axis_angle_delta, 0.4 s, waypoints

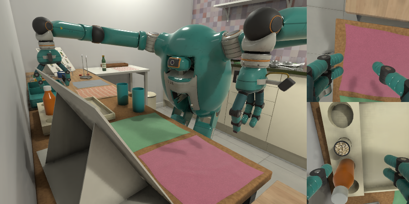R 614 -353 957, -3 1 -100, -95 30 3, 81, tips 0 -49 146, 12 49 147, -12 48 147. L 469 395 939, 0 -1 -100, 98 -20 0, 45, tips 0 31 145, 12 -30 147, -12 -30 147. Base. Camera 947 482 1138, -74 -60 -32, -63 78 1

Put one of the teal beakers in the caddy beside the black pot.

right position: -11.8 9.8 0.5; rotation: -0.39 -0.92 0.06 0.8; gripper: 8.6; thumb: 0.0 -0.2 0.0; index: 0.0 0.3 0.0; middle: 0.0 0.3 0.0
left position: 0.0 0.0 0.0; gripper: 4.5; thumb: 0.0 0.0 0.0; index: 0.0 0.0 0.0; middle: 0.0 0.0 0.0
base: 0.0 0.0 0.0
